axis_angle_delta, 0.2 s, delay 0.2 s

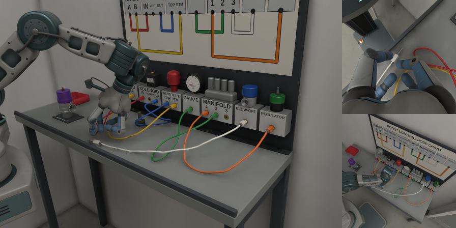R 417 72 46, -39 33 -86, 91 26 -31, 34, tips 0 -33 158, 2 0 151, 0 20 124, -21 0 124. Base. Camera 63 -770 431, 57 74 -36, 78 -63 -5

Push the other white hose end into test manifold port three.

position: -0.5 0.6 -2.6; rotation: -0.11 0.30 0.95 0.9; thumb: 0.0 0.0 0.0; index: 0.0 0.0 0.0; middle: 0.0 0.1 0.1; ring: 0.0 0.0 0.0
base: 0.0 0.0 0.0
